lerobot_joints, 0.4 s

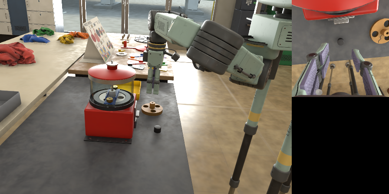R joints -58 109 74 132 -114 -89 -70, 550 -74 201, 1 0 -100, -11 -99 0, 46. Torso joints 616. Base. Camera 568 794 554, 1 -91 -42, -100 -4 6
{"j1.pos": -58.1, "j2.pos": 109.1, "j3.pos": 73.8, "j4.pos": 132.1, "j5.pos": -114.3, "j6.pos": -88.6, "j7.pos": -70.2, "grip.pos": 39, "t1.pos": 615.5, "forward.pos": 0.0, "left.pos": 0.0, "turn_left.pos": 0.0}

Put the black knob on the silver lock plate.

{"j1.pos": -57.5, "j2.pos": 104.3, "j3.pos": 88.8, "j4.pos": 141.1, "j5.pos": -99.8, "j6.pos": -79.7, "j7.pos": -77.7, "grip.pos": 39, "t1.pos": 615.2, "forward.pos": -0.1, "left.pos": 0.0, "turn_left.pos": 0.0}
